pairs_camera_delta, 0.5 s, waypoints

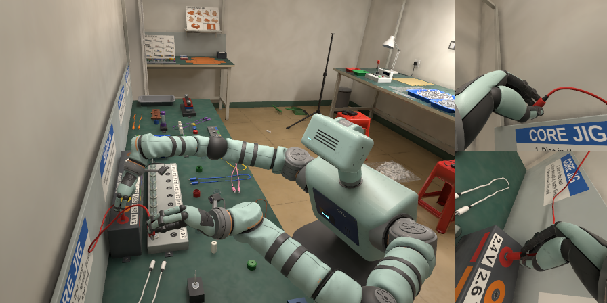R -324 174 934, -38 84 39, -13 37 -92, 0, tips 12 31 105, 20 47 106, 5 40 106. L -141 146 592, -95 30 -5, 12 52 85, 7, tips 12 -29 105, 20 -48 105, 5 -48 106. Base. Camera 747, 5 -89 -45

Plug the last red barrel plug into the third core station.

R: position x=-1 y=+4 z=+3 grip=-1 thumb thumb_x=+1 thumb_y=+10 thumb_z=-4 index index_x=-1 index_y=-7 index_z=-2 middle middle_x=+0 middle_y=+0 middle_z=-2 | L: position x=+0 y=+0 z=+0 grip=-7 thumb thumb_x=+2 thumb_y=-17 thumb_z=-6 index index_x=-2 index_y=+8 index_z=-3 middle middle_x=-1 middle_y=+9 middle_z=-4 | base forward=+0 left=+0 turn_left=+0.0
